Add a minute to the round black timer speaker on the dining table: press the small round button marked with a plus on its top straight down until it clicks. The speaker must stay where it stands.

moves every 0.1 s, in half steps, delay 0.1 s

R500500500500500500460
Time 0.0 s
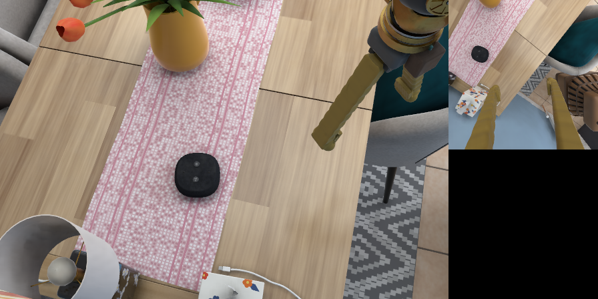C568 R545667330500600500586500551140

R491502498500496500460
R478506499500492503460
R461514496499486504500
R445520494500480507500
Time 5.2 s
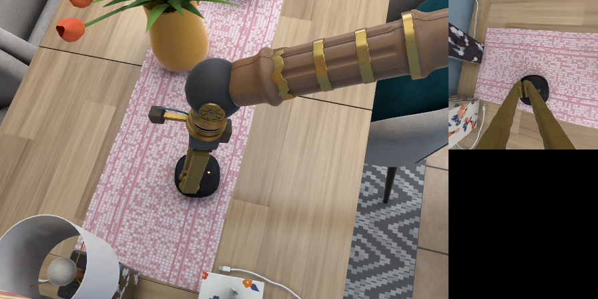C568 R465730324475596486495514599000

R506454499500500500540
R510440500500500500540
R523424499500500500540
R537420500500500500540
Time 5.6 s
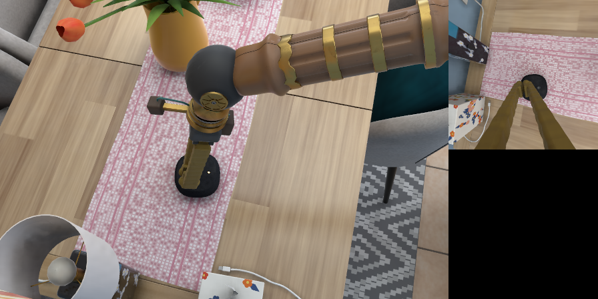C568 R466720324474596486495513599002

R552416501500500500540
R562422501501500498540
R570432499501500498540
R573442499500500497540
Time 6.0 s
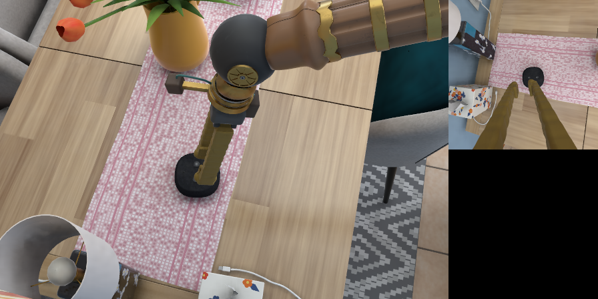C568 R478704324474595486495513599035

R568454498500500497540
R560466500500500497540
R550474500500498497540
R540480500500498497540
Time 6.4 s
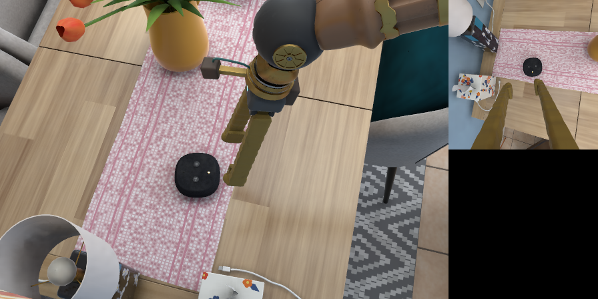C568 R493694324474595486495514599076

R528486499501500498540
R518494499501500498540
R507496500500500500540
R502498501498500499537
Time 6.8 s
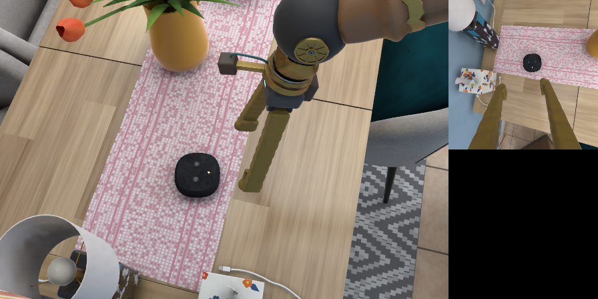C568 R497693324474596486495513599107

hold
hold
hold
hold
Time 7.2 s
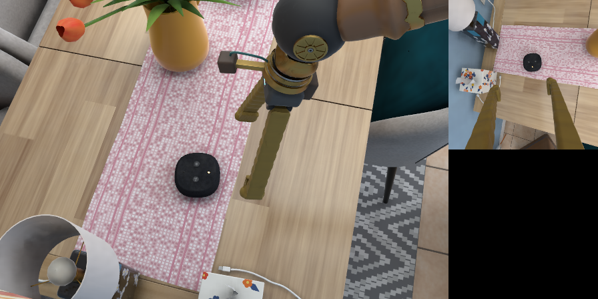C568 R497692324475596485495514599140

hold
hold
hold
hold
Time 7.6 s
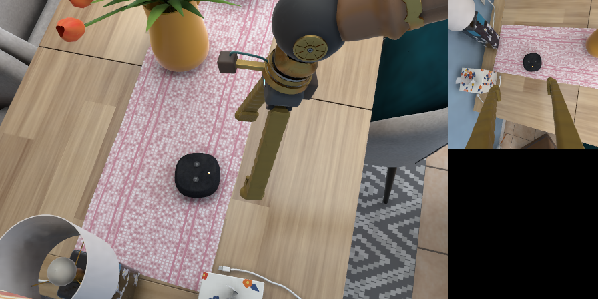C568 R497692324475596485495514599140

hold
hold
hold
hold
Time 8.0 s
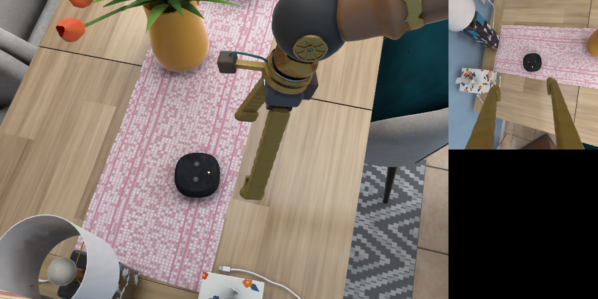C568 R497692324475596485495514599140

hold
hold
hold
hold
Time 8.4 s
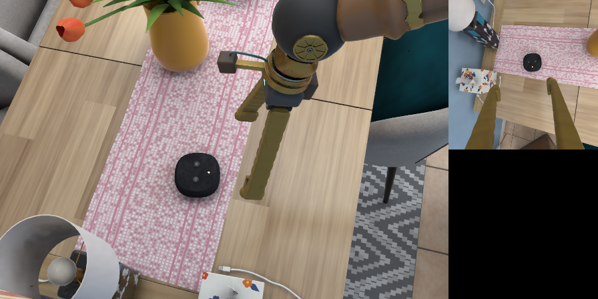C568 R497692324475596485495514599140

done
